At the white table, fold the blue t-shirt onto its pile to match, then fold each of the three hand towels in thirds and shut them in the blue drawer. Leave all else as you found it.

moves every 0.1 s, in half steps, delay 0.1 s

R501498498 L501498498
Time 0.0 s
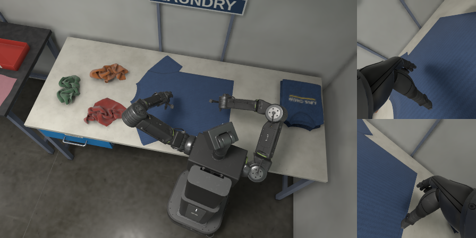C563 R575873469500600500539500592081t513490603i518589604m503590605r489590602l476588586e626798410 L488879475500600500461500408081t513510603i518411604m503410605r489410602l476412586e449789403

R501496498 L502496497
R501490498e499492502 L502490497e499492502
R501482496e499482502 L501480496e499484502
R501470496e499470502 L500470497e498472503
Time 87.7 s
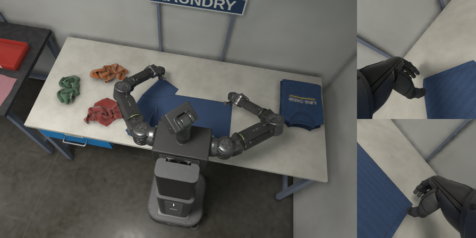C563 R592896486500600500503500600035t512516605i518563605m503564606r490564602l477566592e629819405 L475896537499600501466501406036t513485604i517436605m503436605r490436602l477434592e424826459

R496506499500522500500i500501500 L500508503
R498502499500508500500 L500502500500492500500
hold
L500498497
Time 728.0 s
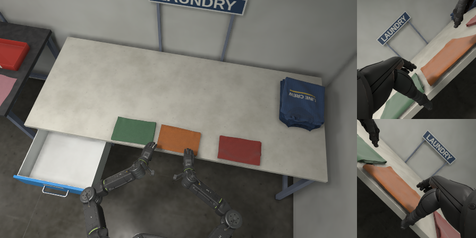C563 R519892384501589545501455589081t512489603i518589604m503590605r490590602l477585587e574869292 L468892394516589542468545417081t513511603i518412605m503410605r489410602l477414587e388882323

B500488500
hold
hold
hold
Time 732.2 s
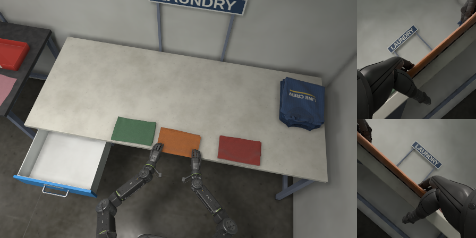C563 R529919395501569572501428569074t513499605i517584606m503586605r490584602l477582589e568897284 L476918405526569568475572436077t513504605i518414605m503414605r490417602l477418589e401906311

R495508486527500500500t500504500i500499500r500497500l500499501 L498508486526500489500t500499499i500505500r500501500
R495508486528500499500t500499500i500504499m500499500r499500500l500499500 L498508486527500490500t500501499i500504500m500505500r500502500e539550447
R497508488527502498500t500499500i500500499m500497500r500499500l500499501 L498506486527500490500t500496500i500504501m500503500r500504501l501503501e548548446
R497506488527500498500t500498499m500496500r500498500l500499500 L497508488526498492500t500501500i500501500m500501500r500502501l501501501
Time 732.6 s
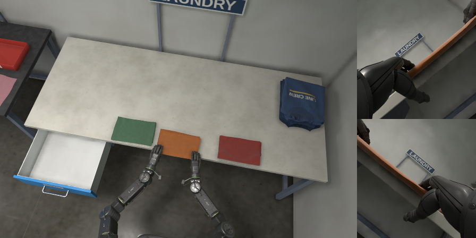C563 R528919394501557582501418557070t513501605i517584606m503584605r490582602l477581589e566903280 L475919404530557576480582446071t513501605i518417605m503416605r490418602l476418589e406914303

R497506488527500500500i500496500 L497510488524498491500t500499500i500502500m500501500r500503500l500502501
R497506488527500500500t500501500i500495500m500496500r500497500l500499501 L498510486524498491500t500492500i500506500m500503500r500503500l500502501
R494506488527500500500t500508501i500496501r500495500l500497502 L499508484524500491500t500501499i500503500r500501500l500501500
R494506488526500499500t500500501i500498500r500499500l500498501 L500506487523502490500t500493500i500506501m500504500r500504500l500503501
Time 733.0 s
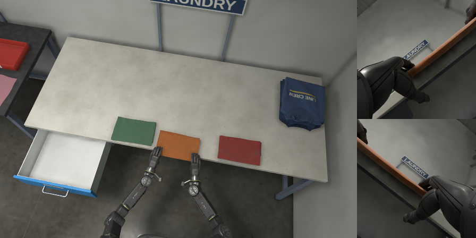C563 R528920392501545589501411545070t513499604i517582605m503582605r490581602l477581589e562907278 L475920402531545584484589458067t513497605i518419605m503418605r490420602l477420590e412920297

R496504492518500499500t500499500i500497500m500497501r500499500l500499500 L499504492518502493500t500505499i500502500r500501500l500499500
Ri501496500m500497501l500501499 Lt500504500i500503500m500504500
Rm500496500
Ri500496500m500496500 Lm500504500
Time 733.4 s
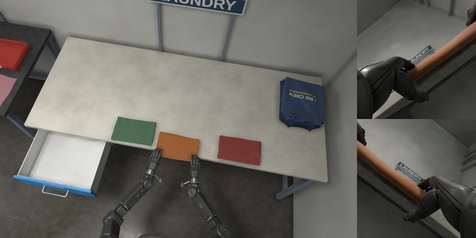C563 R527920391502535594501406535068t513500605i518580605m503581605r490580602l477577591e560909278 L475920401533534588488594468066t513498605i518419605m503419605r490420602l477420590e409918299

R498500499 Li500503501
Li500504501m500504500
R499500502503500500500t500499500i500498500r500501500l499504498 L502500501501500498500t500501500i500503501l500499500
R498502509510500500500i500498501 L507502508508500496500
R497502518520500500500t500501500i500496501m500498500r500497500l499501500 L509502514518500493500i500501500m500502500r500502500l500501501
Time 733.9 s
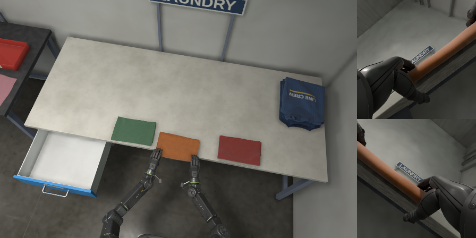C563 R527920391502534594501406534067t512500604i518579605m503580605r490579602l477577591e560909278 L475920401533534588488594469067t513500605i518420605m503420605r490420602l477420590e409918299

R497500520527500500500i500497501m500497500r500498500l500502499 L510500517524500491500t500491500i500504500m500503500r500505500l500504502
R500498517528500499500t500503500i500496500m500496500r500497500l500499500 L507498518526500489500t500498500i500502500r500503500l500503501
R500494510t500505500i500497500m500498500r500495500l500497501 L503494512519502492500t500498500m500502500r500505500l500503501
R501492506t501514500i500493500m500496500r500494500 L501492506t500491500i500507500m500505500r500506500l500503500
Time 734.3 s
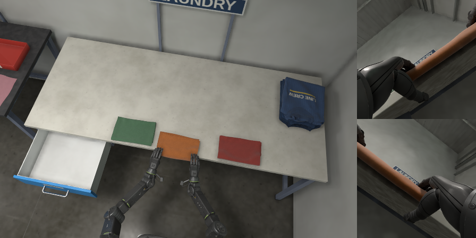C563 R527920394502522598501402522064t513501604i517577605m503578605r490578602l477576591e556908282 L476920404534522591492597479062t513496605i518422605m503422605r490423602l477424591e412915304

R499490502504500501500t500503500i500496500m500495500r500497500 L500490500t500498500i500503500m500503500r500503500l499500500
R500490500t500506500i500495500m500497500r500495500l500498500 L498490499t500497500i500505500m500505500r500504500l499501500
R500492497t500516498i500489500m500493500r500494500l500496499 L498490496t500501500i500501500m500502500r500504500l499500499
R499490494t500502500i500495500m500495500l499499499 L498490493t500493499i500504500l500500499
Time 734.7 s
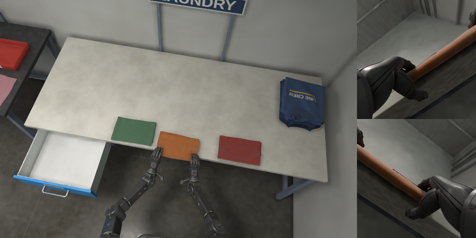C563 R527919395502517598501402517052t513509605i517573605m503574605r490573602l477572593e554908284 L477919404536517592494598484055t513493605i517425605m503425605r490426602l477429593e413913306

R498490489m500495500l499500499 L498490489t500499500m500503500r500503500l500497499
R497488488t500505500i500496500m500498500r500495500l499497499 L498488489t500496500i500505500m500505500r500505500l499498498
R497486488t501517497i500491499m500496499 L498486489t500497500i500505500m500505500r500505500
R498486489t501520495i500490498m500496499l500497500 L498486489t500496500i500505500m500505500r500505500l499503499
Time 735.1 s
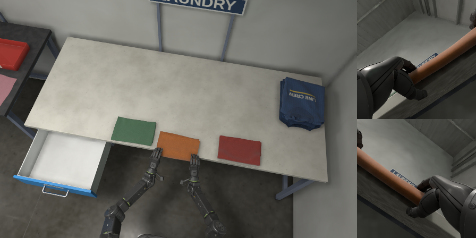C563 R527918394502517598501402517042t513514605i517568605m503569605r490568602l477569592e556908283 L477918403536518592494598484048t513490605i517429605m503429605r490431602l478430593e412914305

R500486490t500496500i500497500m500495500r500497500l500498500 L497486490t500496500i500505500m500505500r500504500
R499486492t499488502i500498501r500496500l500496500 L498486493t500496500i500505500m500505500r500505500l500505500
R499488494m500496501 L498486496t500496500i500505500m500505500r500504500l500504500
R498488496i500496500m500496500r500495500l500496500 L498488496t500496500i500505500m500505500r500505500l500504500
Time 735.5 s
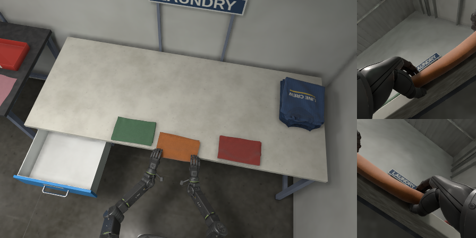C563 R527916392502517598501402517030t513521604i517562605m503564605r490563602l476564592e557908281 L476916402535518592494598484037t513485605i517436605m503435605r490436602l477433592e410915304

R500488497m500495500 L499488494t500496500i500505500m500505500r500504500l500505500
R501490496t501509499i500495499m500499500r500495500l500495500 L499488494t500496500i500505500m500505500r500504500l500505500
R499490494t502521495i500490497m500496499r500496500 L499490494t500495500i500505500m500505500r500504500l500505500
R499490494t503531489i500484495m500493498r500496500l501496500 L499490494t501490498i500505499m500502500r500505500l500506500
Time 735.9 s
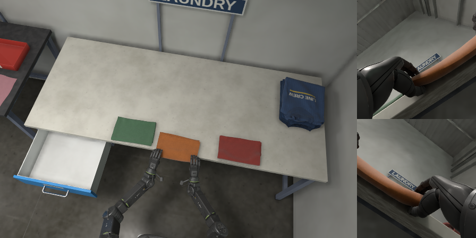C563 R527914392502517598501402517028t513518604i517558605m503559605r490558602l476560592e558908281 L476914402536518592494598484026t513480605i517442605m503441605r490442602l477439592e410915303

R498490493t503527489i499485495m500492497r500497500l501497500 L499490494t502478493i500512497m500506498r500506500l500506500
R499490494i499487496m500493498r500496500l500496500 L498490493t503469486i500517494m500509497r500505500l500505500
R499494494t503519491i499486496r500496500l500496500 Ll500504500
R499496494t503520490i500484495m500494499r500496500l500496500 L498498496t502479490i499514495m501506498r500503500l500503500
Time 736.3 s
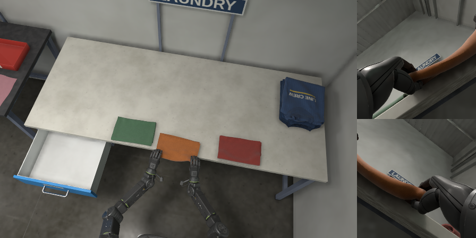C563 R527913391502517598501402517006t513534601i517552604m503553603r490552602l477554592e559908280 L476912401535518592494598484004t514466601i518449604m503448604r490449602l477447592e409915303

Rr500497500l500497500 L498498496m501506498r500503500l500503500
R500496497t503522489i500483494m500493498r500497500l500497500 Lt502479489i499515494r500503500l500503500
Ri499483494r500497500 Lt502478489i499517494m500507498r500503500l500503500
Rt503523489i498482494m501493498l500498500 Lt502478488m500507498r500503500
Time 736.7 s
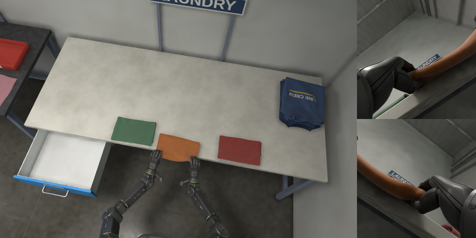C563 R526913391502517598501402517006t514533602i519551605m503551604r490549602l477550592e559908280 L476912401536518592494598484003t514465602i518449605m504449604r490451602l477450592e409915303

Rt503523488r500498500l500498500 Lm500508498
Rt503524488i498481493m501492498r500498500l500498500 Lt502477487i499518493m500508497r500503500l500502500
Rt503525487m500492497r500497500l500498500 Lt502476487
Ri501480492l500498500
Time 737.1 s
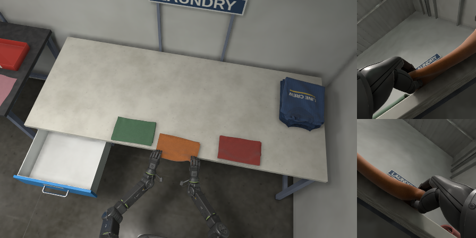C563 R526912391502517598501402517005t513533602i516551605m504550604r490547603l477548592e559908280 L476912401536517592494598484003t514465602i518449605m504451604r489453603l477452592e408915303

Rt505526487 Li499518493m500508497r500502499l500501500
Rm501492497
R501490498493500500500r500498499 L500488500493498502500t502475487r500502499e504508491
R502474501482500501500l500499500 L500474503482498507500i496518493m501508497r500503500l500501500e508516479
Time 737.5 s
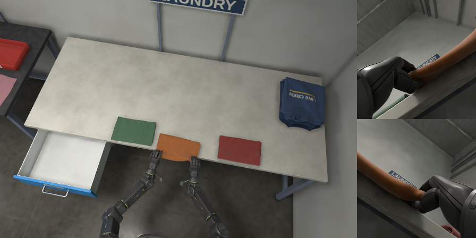C563 R526912391502517598501402517005t511533603i513550605m503550605r489545603l477546592e559908280 L476912401536517592494598484002t514466602i520451605m503451605r489454603l477454592e408915303

R502460504472500501500t505527486i503480492 L502460504472498511500t503474487
R500452503466500502500m500492496 L502454504468500513500t503474486i497518492m501509496l500501500e540532460
R498450503466500499500i500479492 L500446503470500513500i499519491r501502499l500501500e534520475
R498450503467498500500m500491496r500498500 L502444501474502511500r501502499l500501500e493492512
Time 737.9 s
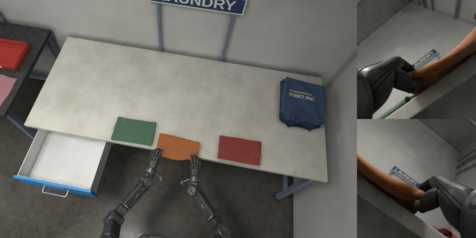C563 R527908392502530596501404529004t514533603i521550606m504549605r489544602l476545592e562907278 L476908402533531589490595471002t514465603i519451606m503451605r489456603l477455592e411919298

R498450503467498500500t502528485l500499500 L502446501474502511500i496518492e453460550
R499452504469498502500t503529485r500498500 L502452504472502511500m501509496
R499454504467498500500m500491496 L502460504468502513500
R499456504467498500500t503530484l501499500 L502462504468502513500t505474486i502519492
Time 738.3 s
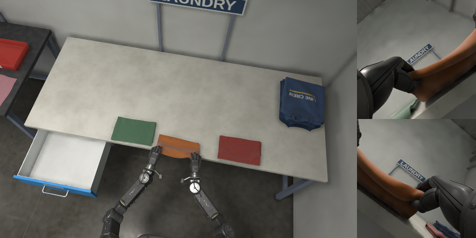C563 R527901393502546589501411546004t514531604i521548606m504549605r489543603l476544592e567903279 L476900403531545584485589458001t512465603i514451606m503452605r490456603l477456592e408915302

R499456504467500500500i495481491 L500460503468502513500
R501458506467500500500r500499500 L499458504470500513500
R499456504467500500500t503531484 L499456504470500513500
R501456506467500500500i498480491 L499456504470500513500t503473485m500510496
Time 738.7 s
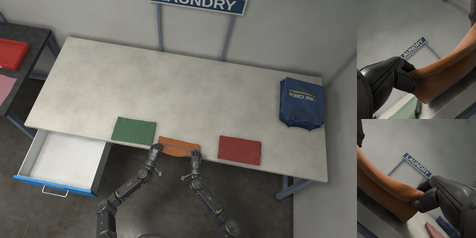C563 R527895394501561579502421561004t513531604i518548606m503548605r489542603l477543592e571893284 L477895403528561574479580443002t514466603i520451606m504451605r490456603l477456592e400904313

R500456503467498500500 L502456504469500512500
R500456503469498502500r501499499e512426531 L502456504469500512500
R500456503469498502500e506428532 L502456504469500512500l500501500
R502454504467500500500m501491496l500499500 L500456503469502512500r500502500
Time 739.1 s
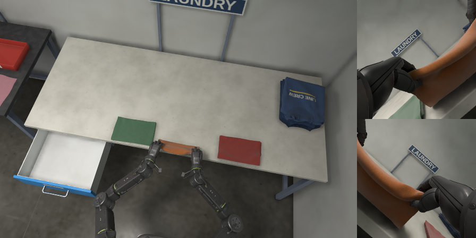C563 R527889394501574567501432574004t513531604i518548606m503548605r489542603l477543592e574882289 L477889404524574563474568431001t514466603i520451606m503452605r490456603l477456592e399894320

R501456506467500500500r500499500 L500456503470502513500
R499456504467500500500 L502454504472500511500i497519492
R496460495470500500500 L500460497472500511500
R496468482473500500500t504532483 L498468483476500509500
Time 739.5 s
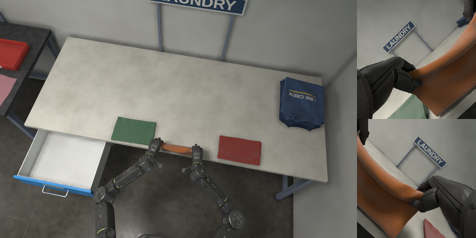C563 R527883395501584554502446584004t513531604i518548606m504547604r490542602l477542592e574872294 L477882405519584550470554421001t513466603i518451606m503452605r489457603l477457592e401885326

R493476470477500500500 L496478469478500509500t505472485
R492482464477500500500 L492484461478500509500t505472485e497474508
R492486461477500500500i498480491 L493486460480500507500e493466510
R493486460477500500500 L491486458480500507500e486458509
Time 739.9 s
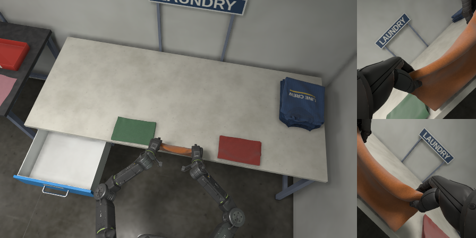C563 R526878391501592540502460592004t513530604i518547606m504547604r490541602l477542592e574865295 L476878400514592537467540414001t512466603i514451606m503452605r489458603l477457592e402878329

R492492457480500500500 L491490458482500507500m501510496e480458507
R491498456484500501500r500499500 L491496456485500506500i502520491r500502499e476460505
R489504452487500500500e512490491 L490504453488500506500e470466500
R489508452487500500500e516482489 L489508452488500506500t505471484l500501500e471468498
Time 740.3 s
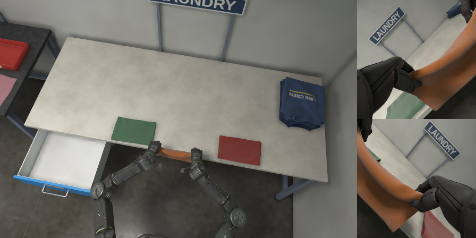C563 R525877385500595531502469595004t514530605i519547606m504546604r490541602l477542592e574864295 L475877394511595530466532411001t512466603i515451606m503453605r489458603l477457592e400873329

R490510450488500499500e518472486 L489510452489500504500e470468497
R490510450488500499500e519466484 L490510450489500504500m501510495e468466496
R490510450490500500500e519464484 L490510450489500504500e471466496
R490510450489500502500e516464485 L490510450489500504500e475466496
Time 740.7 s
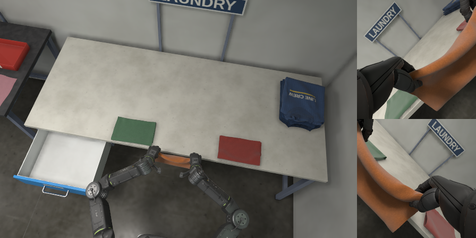C563 R524879377501597526502474597004t514530605i519547606m504546604r489541603l477542592e577860293 L473879387509597524466526410001t513466603i517452606m503452606r489458603l477458592e394868329

R490510450489500502500e515464486 L490512450489500504500e472468494
R490512450487500500500e514464485 L489512452489500504500e476464495
R491510458e510468490 L491508458490500503500e481470496
R496506472 L493504472e490482497
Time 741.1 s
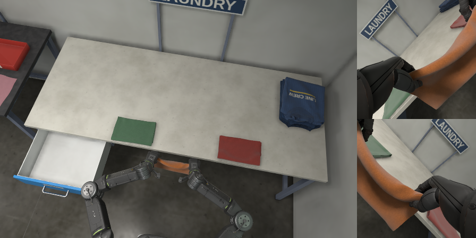C563 R522881369500598520502480598004t514530605i519547606m504546604r489541603l477542592e580854290 L472881379507598519465520409001t513466603i517452606m503452605r489458603l477458592e390862328

Le496490499
hold
hold
hold
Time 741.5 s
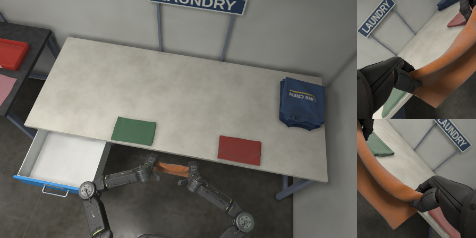C563 R522882366500598518502482598004t514530605i519546606m504546604r489541603l477542592e581852289 L471882376506598517465518408001t513466603i517452606m503453605r489458603l477458592e388860328

hold
hold
hold
hold
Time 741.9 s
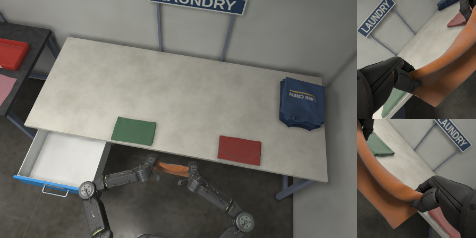C563 R522882366500598518502482598004t514530605i519546606m504546604r489541603l477542592e581852289 L471882376506598516465517408001t513466603i517452606m503453605r489458603l477458592e388860328

B500501500
B500505500
B500511500
B500518500
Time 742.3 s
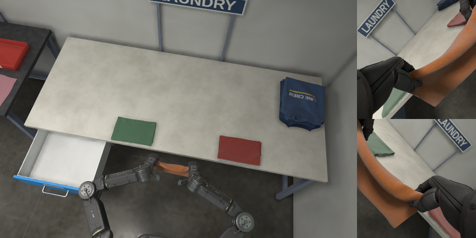C563 R521882366500598518502482598004t514530605i519546606m504546604r489541603l477542592e581852289 L471882376506598516465517408001t513466603i517452606m503453605r489458603l477458592e388860328

B500524500
B500531500
B500537500
B500543499
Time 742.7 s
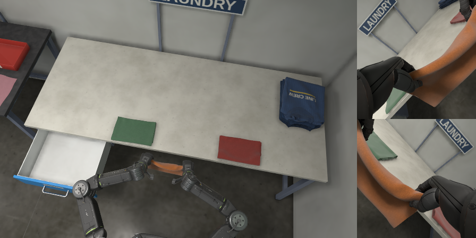C563 R512882368500598518502482598004t514530605i519546606m504546604r489541603l477542592e571852291 L462882377506598516465517408001t513466603i517452606m503453605r489458603l477458592e378860329

B500548499
B500553500
B500558500
B500562500
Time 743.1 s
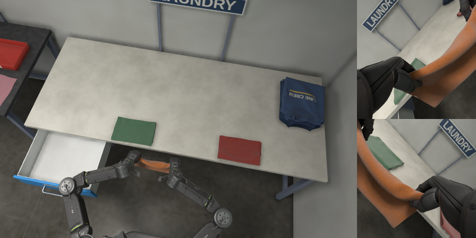C563 R493882371500598518502482598004t514530605i519546606m504546604r489541603l477542592e552852294 L443882381506598516465517408001t513466603i517452606m503453605r489458603l477458592e359860333

B500566499
R497498498 B500569500
B501572500
B501574500
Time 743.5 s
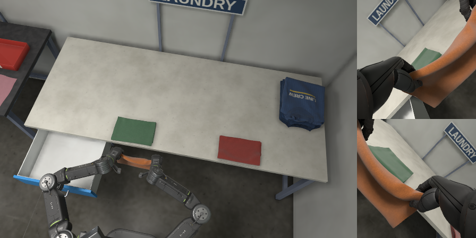C563 R463882377500598518502482598004t514530605i519546606m504546604r489541603l477542592e518852301 L412882387506598516465517408001t513466603i517452606m503453605r489458603l477458592e325860340

B500576499
R498498499 B500577499
L498498496 B500577499
B500576500
